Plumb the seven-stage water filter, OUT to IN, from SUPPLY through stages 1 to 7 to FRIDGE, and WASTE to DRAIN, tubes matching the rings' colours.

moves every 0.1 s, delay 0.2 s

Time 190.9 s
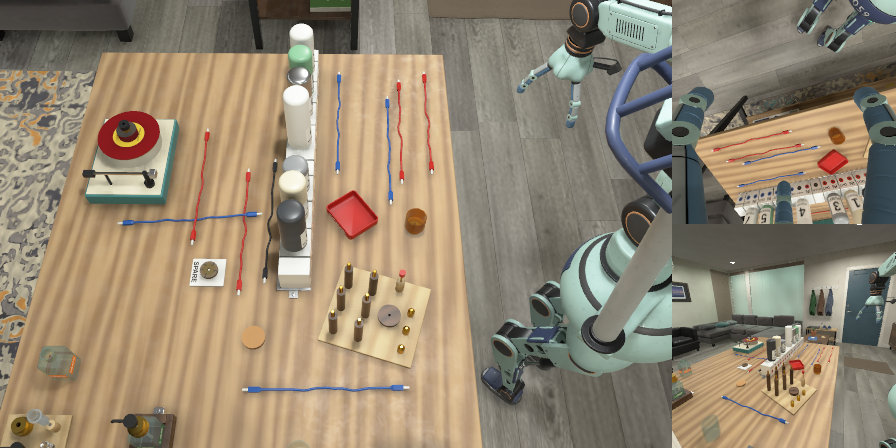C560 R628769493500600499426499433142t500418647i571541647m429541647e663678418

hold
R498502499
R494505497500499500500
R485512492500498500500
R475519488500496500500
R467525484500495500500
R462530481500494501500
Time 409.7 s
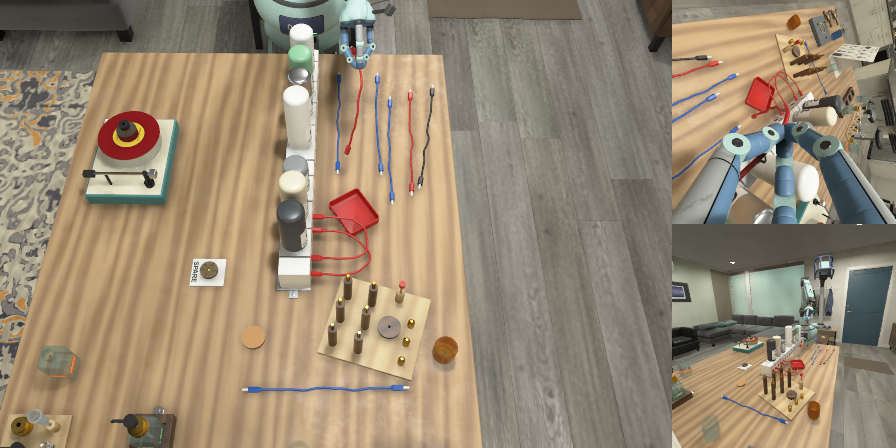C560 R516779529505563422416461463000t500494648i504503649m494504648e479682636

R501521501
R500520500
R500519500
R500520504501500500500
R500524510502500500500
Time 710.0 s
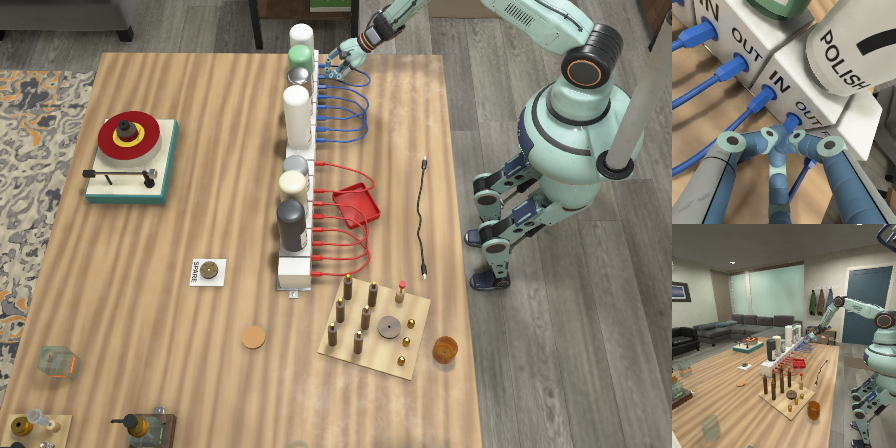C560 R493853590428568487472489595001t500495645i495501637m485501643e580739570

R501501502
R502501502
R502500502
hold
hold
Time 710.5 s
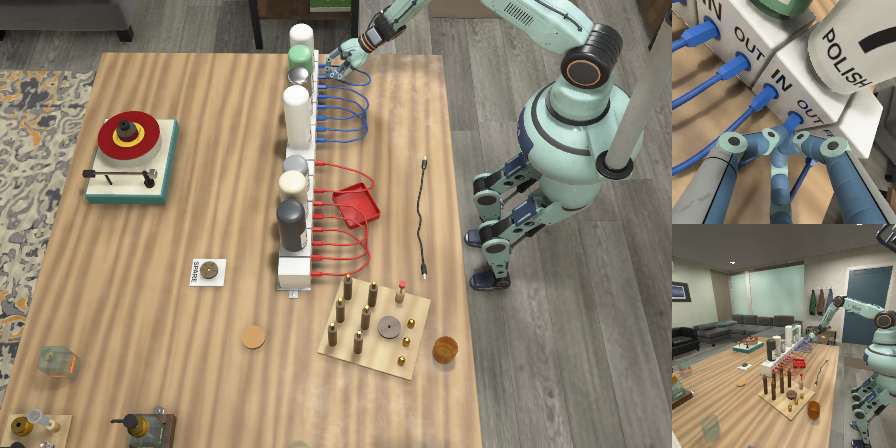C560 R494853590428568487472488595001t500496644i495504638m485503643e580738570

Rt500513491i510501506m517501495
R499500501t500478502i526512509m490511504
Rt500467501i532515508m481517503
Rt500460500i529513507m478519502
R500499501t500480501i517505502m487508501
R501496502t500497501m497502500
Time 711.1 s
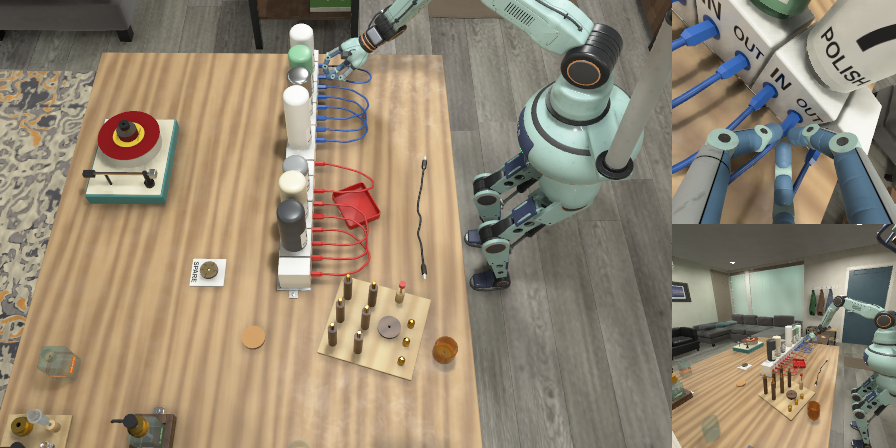C560 R494853590428568488473488596023t500481645i513512645m481511646e581738570

R502491503500501500500t500504502m501498500
R504484503500503500500t500504501i503500500m502498500
R510478502501506499500
R517473501502509499500
R527475496502512500500
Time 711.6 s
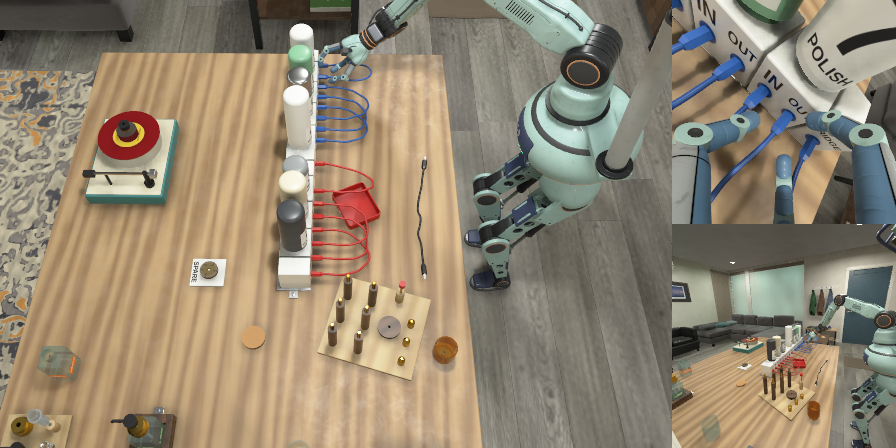C560 R495849592427568489475488596053t500465647i529517647m469518647e582735569

R537482491502514499500
R545491486502515499500
R549498481503515499500
R546501474503516498500
R538502468502516498500
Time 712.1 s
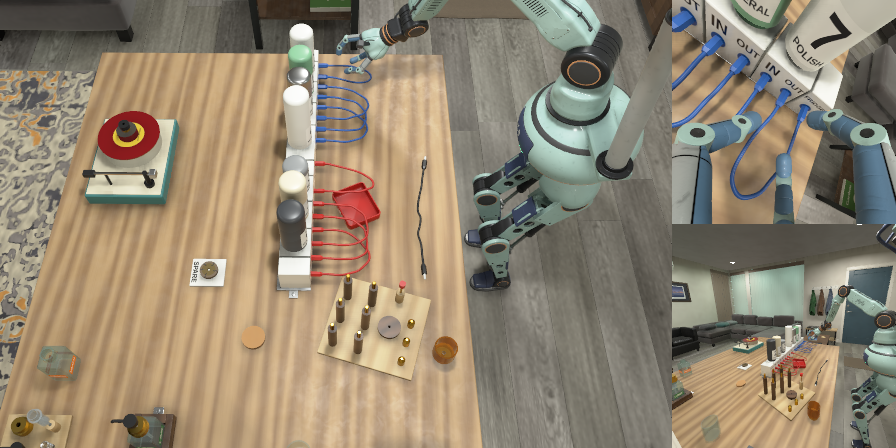C560 R511838589428569508497485599052t500466647i530517647m470517647e589717561

R530502459502516498500
R525502451502516498500
R523503448502515497500
R522503447502516497500
R522502447501516498500
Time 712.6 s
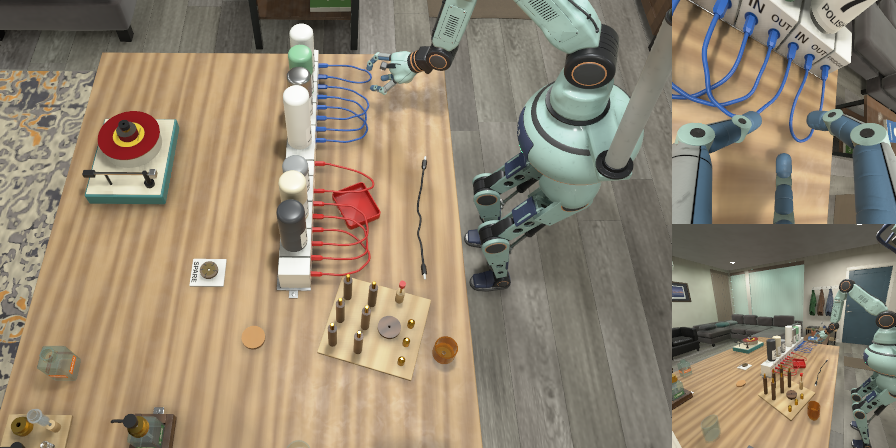C560 R532839570436570532525480595052t500466647i530517647m470517647e589709543

R522502447501516498500
R521503449501516497500
R521503448501516497500
R521503447501516497500
R521503447500517497500
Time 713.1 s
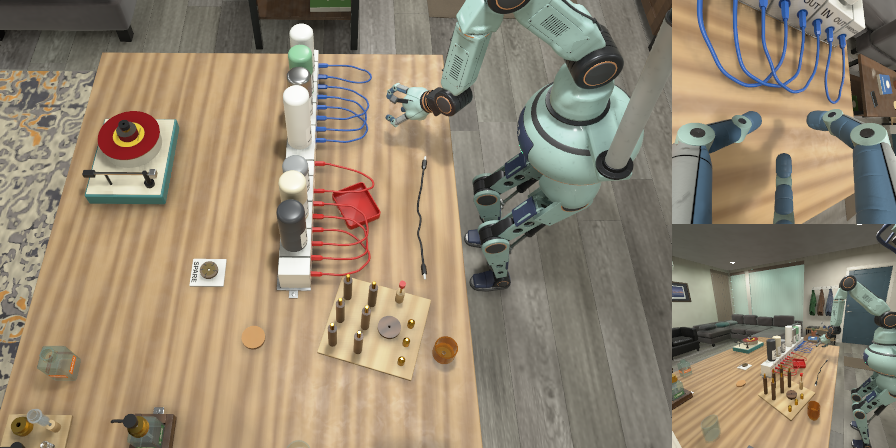C560 R544840542451571550550476583052t500466647i530517647m470517647e589709516

R521502447500517497500
R521502449500516497500
R521503449499516496500
R519505453499516496500
R515510462499517497500
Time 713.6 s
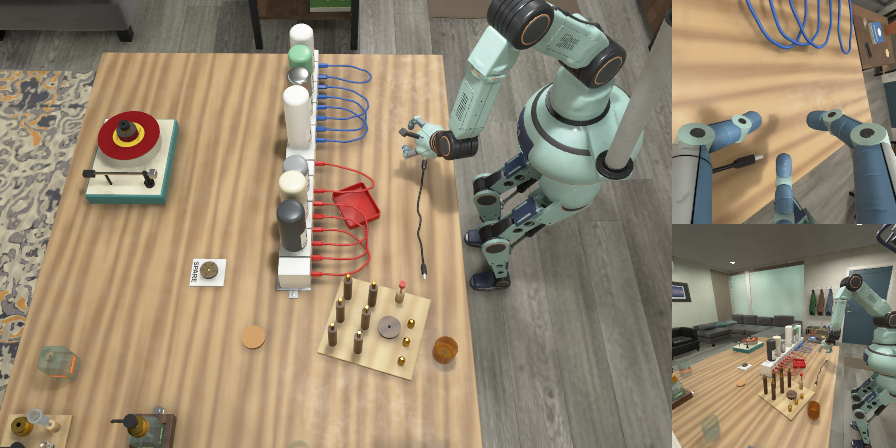C560 R557841514471572563571471565052t500466647i530517647m470517647e594712493

R510516474499516497500
R505520487499514497500
R501521498499512498500
R500516503499509499500
R499510503499505499500
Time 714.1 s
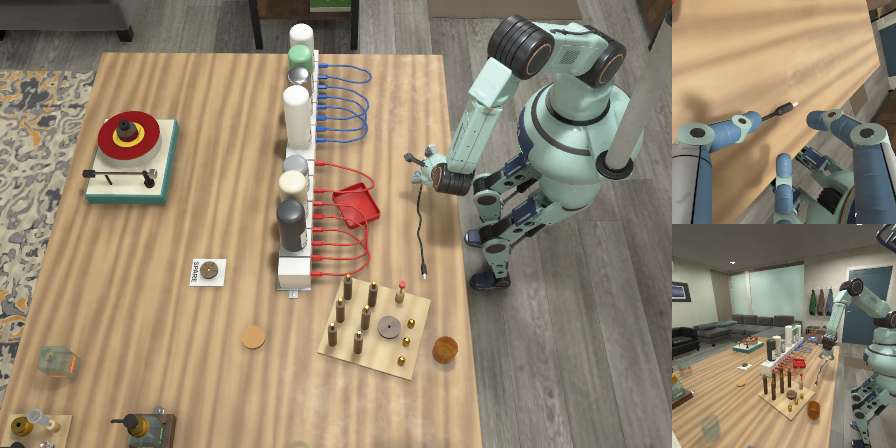C560 R565847496494574567584467543052t500466647i530517647m470517647e593721482

hold
hold
hold
R499503503t500505500i496498500m505497500
R498506507501499500500
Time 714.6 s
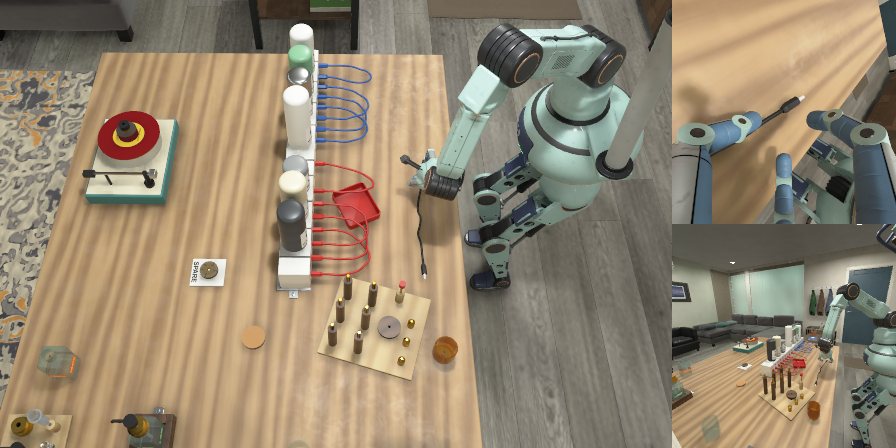C560 R565852497501575567587466536052t500466647i530517647m470517647e589726482

R496509511t500505500i496498500
R495511512500498501500t500505500i496498500m505497500
R496512511t500505500i496498500m505497500
R497512508t500505500i496498500m505497500
R498509505t500505500i496498500m505497500
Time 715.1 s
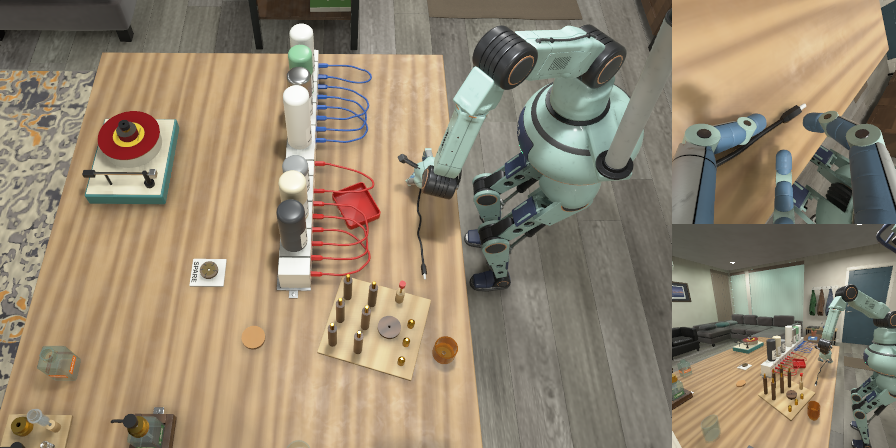C560 R564855501500574567587466537042t500472647i526515647m475514647e587728483

R499506502t500505500i496498500m505497500
R500504501t500505500i496498500m505497500
R500504500t500505500i496498500m505497500
R500503500t500505500i496497500m505497500
R501503500t500504500i496497500m505497500
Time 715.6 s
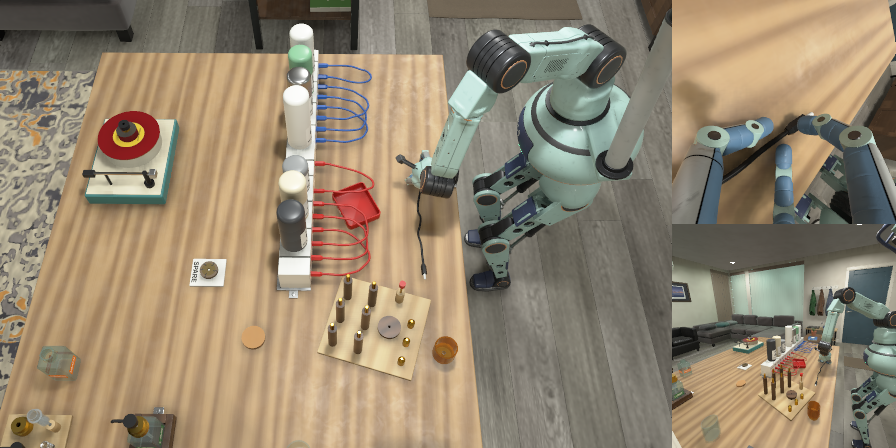C560 R563860504499574567586467538026t500480646i520512647m483510647e585731483

Rt500504501i496497500m505497500
Rt500503501i496498500m505497500
Rt500503501i495498500m505497500
R500501501t500504501i495498500m505497500
Rt500505500i495497500m506496499
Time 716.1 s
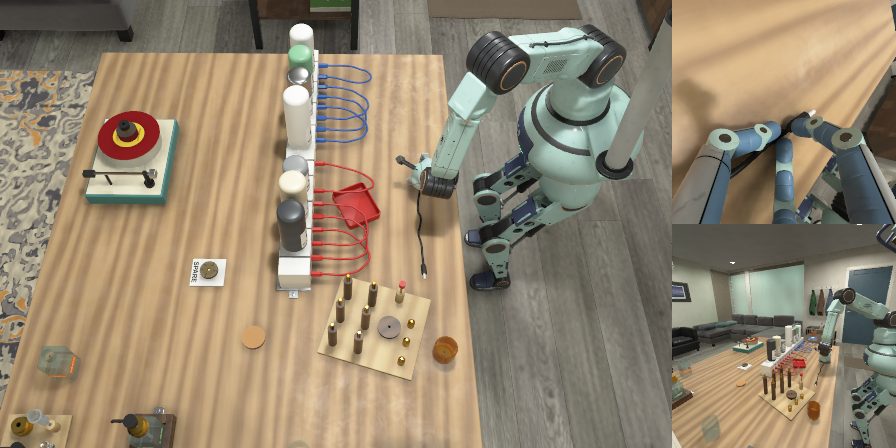C560 R563861504499574567587467538011t500488646i515508647m490506647e585732483

Rt500505500i495497500m506496499
R501497501t500507499i495497500m503497498
R501492501t500502499i495497500m502497498
R501485501i495497500
R500478500i495497499
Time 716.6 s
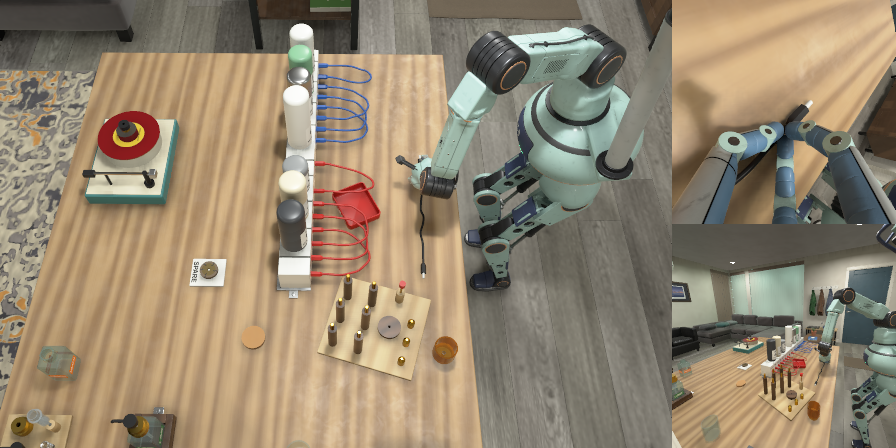C560 R563860504499574567587467538003t500491648i508505647m492506649e585731483

R500473500i494496499
R500471500t500511495i489494493m513491492
R500475500t500525484i473484476m530481475
R500482500t500536472i462479455m541475455
R500491500t500538468i461477450m543474449
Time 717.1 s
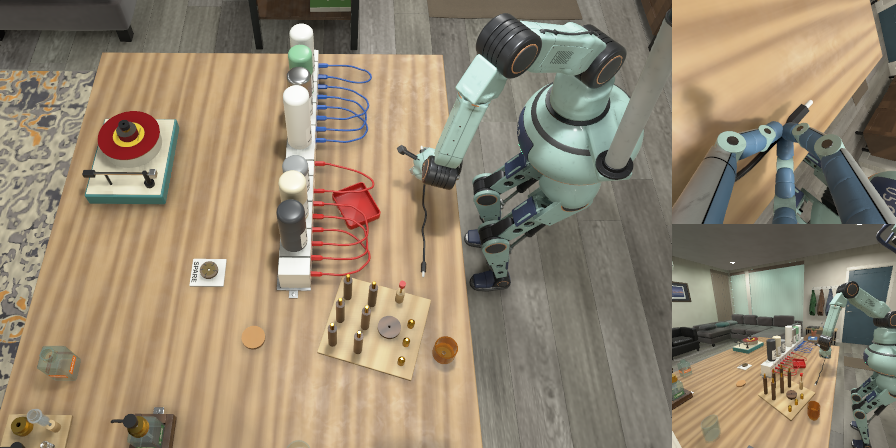C560 R563848504499574567587467538000t500491648i504502648m492506648e589722487

Ri462477451m542474449
hold
hold
hold
Rt500513491i487492488m516489487
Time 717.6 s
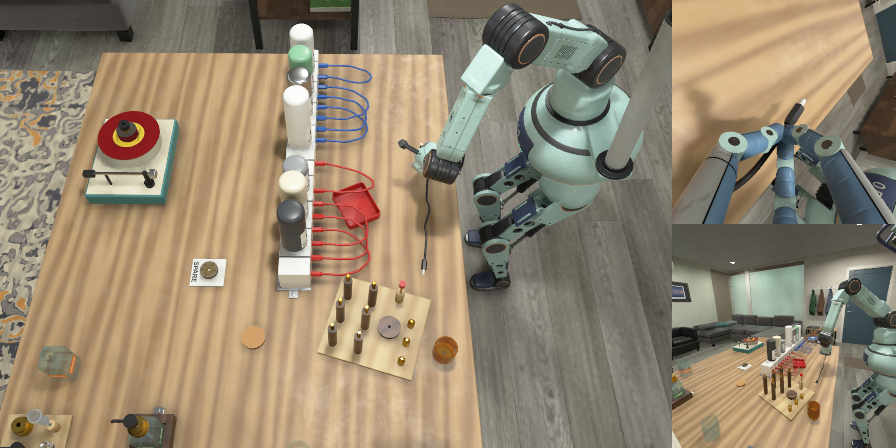C560 R563844504499574567586467538000t500493647i502502646m493506648e591718488

Ri498498496m512492491
Ri498498495
Ri495496494m513491490
Ri494495493m513490489
Ri493495494m514490489
hold
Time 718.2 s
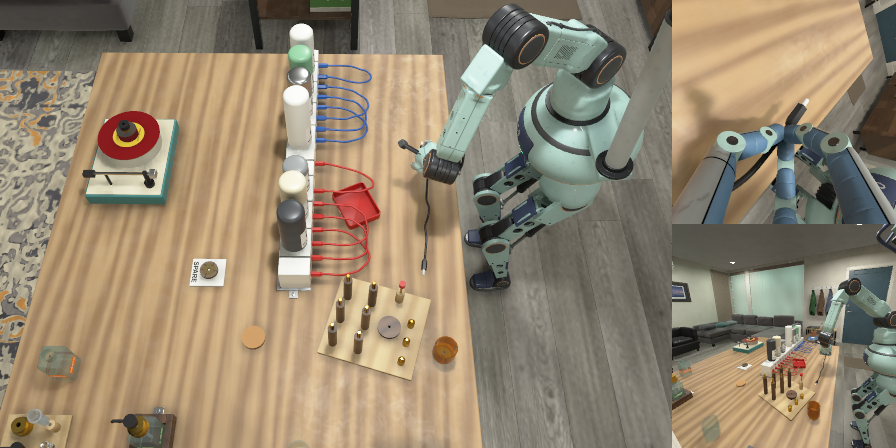C560 R563844504499574567586467538000t500493646i505504644m493506647e591718488

Rm515489488
hold
hold
R496496501500499500500m515488488
R492491502501498500500
R484483505501497500500
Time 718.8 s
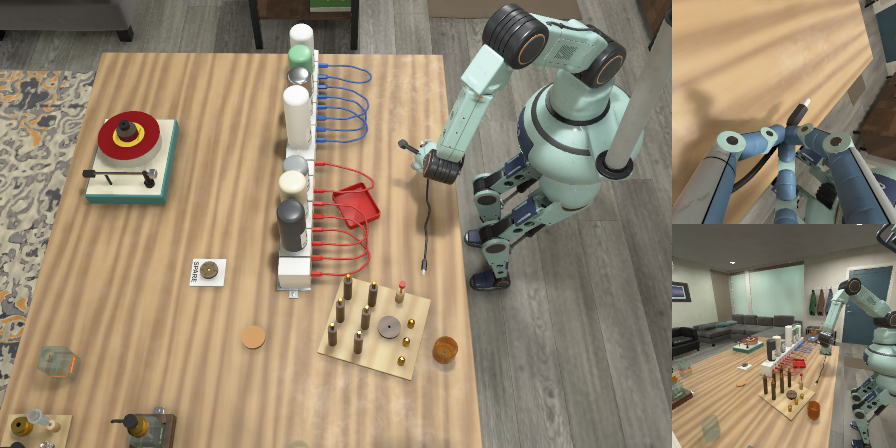C560 R563843504499574567586467538000t500494645i504505644m493508646e591718488

R475476507501495500500
R468469510502493500500
R465464511502493500500
R463462511502493500500
R463462511502492501500
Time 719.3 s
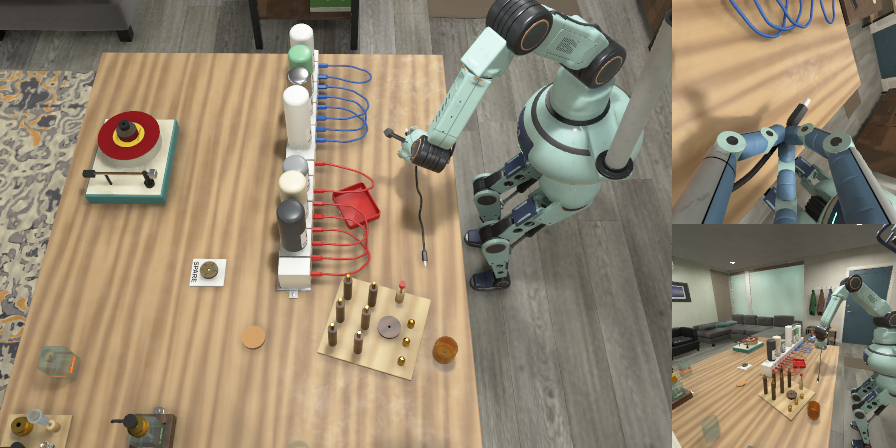C560 R550831507493573568583466545000t500494645i504505644m493508646e593713493

R463463511502492501500
R464463508502492501500
R470467500502492500500
R476469489502492501500
R485475474502493501500
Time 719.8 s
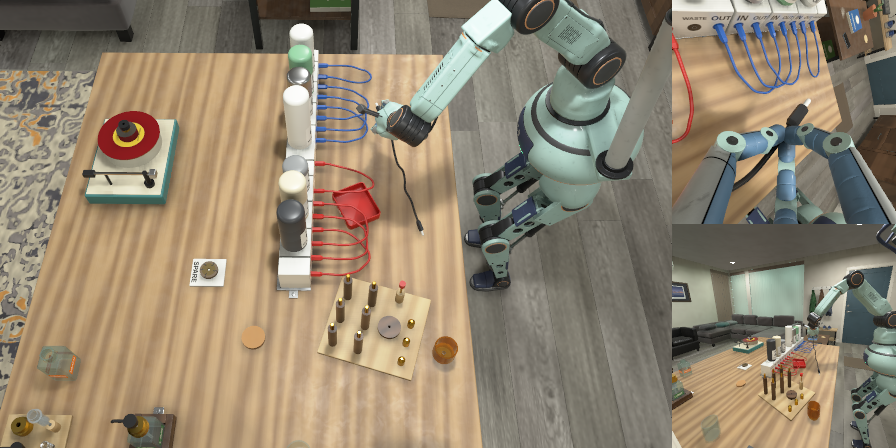C560 R530811512483571568576465555000t500494645i504505644m493508646e595707501

R493480461502493501500
R498482452502492501500
R501484451502492500500
R501486453502492500500
R499491460503491501500
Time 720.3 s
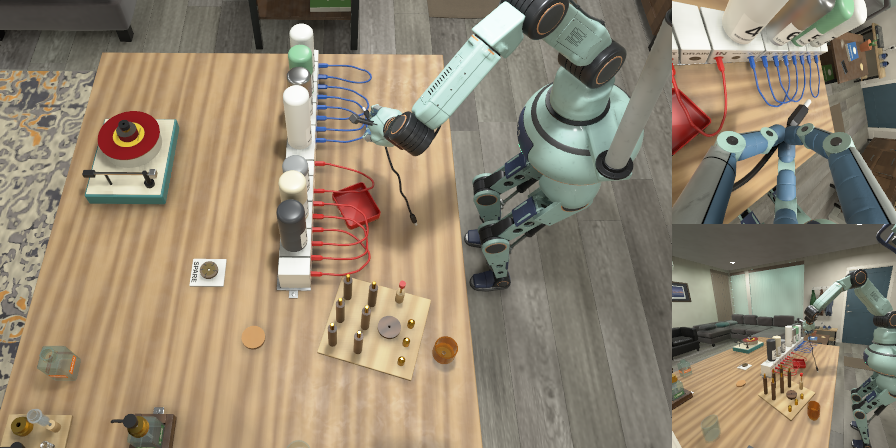C560 R524798494473569567567464564000t500494645i504505644m493508646e599706496

R496503476504487502500
R493515495504484503500
R490527514505482504500
R487536527505480505500
R486540533504478505500
